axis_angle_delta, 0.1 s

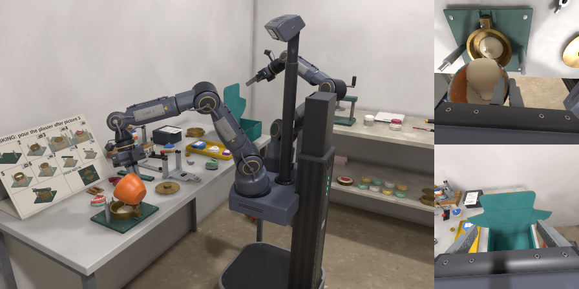R 274 -280 334, 82 0 -57, 0 -100 0, 110. L 305 585 115, -34 8 -94, -11 -99 -5, 8. Base. Camera -522 1384 677, 49 -80 -35, -85 -52 -1

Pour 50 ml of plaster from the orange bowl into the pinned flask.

right position: 0.0 0.0 0.0
left position: 0.0 0.0 0.0; rotation: 0.83 0.56 -0.02 0.2; gripper: 0.0
base: 0.0 0.0 0.0
